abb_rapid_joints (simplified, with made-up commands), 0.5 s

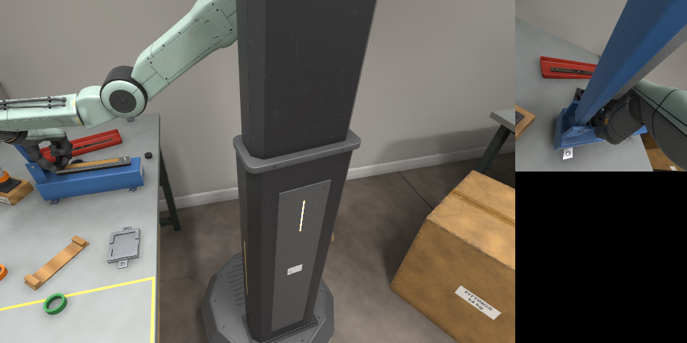R joints -79 49 41 -34 -106 113, 313 600 915, 0 0 -100, 78 -63 0, 21, tips 12 35 148, 32 74 150, 7 75 150, -14 50 69. Torso joints 704. Base. Camera -605 271 1508, 72 -27 -65, -35 -94 0
MoveAbsJ [-79.2,49.2,41.0,-33.5,-106.5,113.1], v10, fine, tool0;
g_MoveTo 20.7;
Set_thumb [12.2,34.8,147.7];
Set_index [31.7,74.3,149.8];
Set_middle [7.3,74.9,149.5];
Set_ring [-13.8,50.3,68.5];
Set_torso [704.2];
Set_base [0.0,0.0,0.0];

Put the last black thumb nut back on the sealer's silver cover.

MoveAbsJ [-79.3,41.8,59.3,-37.0,-111.3,106.4], v150, fine, tool0;
g_MoveTo 40.0;
Set_thumb [19.3,26.9,148.9];
Set_index [31.1,85.5,149.5];
Set_middle [8.3,85.6,149.5];
Set_ring [-13.7,48.3,78.7];
